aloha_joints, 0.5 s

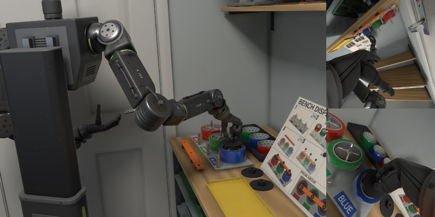R joints -37 29 41 106 28 -55 26, 265 -575 99, 0 0 -100, 70 -71 0, 16, tips 12 24 104, 20 51 105, 5 54 105, -9 36 47, -18 35 43. L joints -21 10 -36 91 137 -60 57, 251 -72 204, 28 -39 88, -1 91 41, 81, tips 13 10 103, 18 -89 104, 3 -90 105, -11 -90 102, -24 -88 86. Torso joints 920. Base. Camera -1088 -735 607, 92 29 -27, 28 -96 -7
[-0.360, 0.179, -0.621, 1.595, 2.399, -1.045, 0.989, 1.00, 0.013, 0.010, 0.103, 0.018, -0.089, 0.104, 0.003, -0.090, 0.105, -0.011, -0.090, 0.102, -0.024, -0.088, 0.086, -0.650, 0.507, 0.707, 1.850, 0.496, -0.965, 0.448, 0.20, 0.012, 0.024, 0.104, 0.020, 0.051, 0.105, 0.005, 0.054, 0.105, -0.009, 0.036, 0.047, -0.018, 0.035, 0.043, 0.920, 0.000, 0.000, 0.000]

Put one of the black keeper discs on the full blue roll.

[-0.360, 0.179, -0.621, 1.595, 2.399, -1.045, 0.989, 1.00, 0.013, 0.010, 0.103, 0.018, -0.089, 0.104, 0.003, -0.090, 0.105, -0.011, -0.090, 0.102, -0.024, -0.088, 0.086, -0.632, 0.495, 0.681, 1.807, 0.478, -0.927, 0.439, 0.01, 0.013, 0.043, 0.097, 0.018, 0.042, 0.101, 0.005, 0.045, 0.101, -0.009, 0.036, 0.047, -0.018, 0.034, 0.044, 0.920, 0.000, 0.000, 0.000]
